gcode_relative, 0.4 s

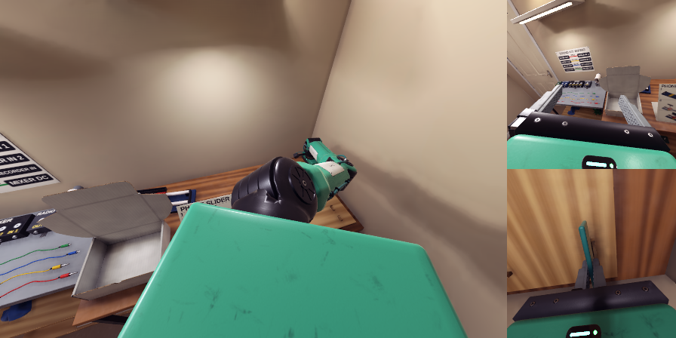R -111 -892 85, -7 -4 -100, 49 -87 0, 8. L 483 192 650, 72 -64 -27, -69 -61 -40, 110. Base. Head -78 45. Camera 69 -83 852, 15 -69 -71, -98 -21 0

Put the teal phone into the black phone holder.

T1 G91 G1 X4.1 Y2.7 Z22.8 A0.0 B0.0 C0.0 S4.7
T2 G91 G1 X-0.4 Y0.3 Z0.1
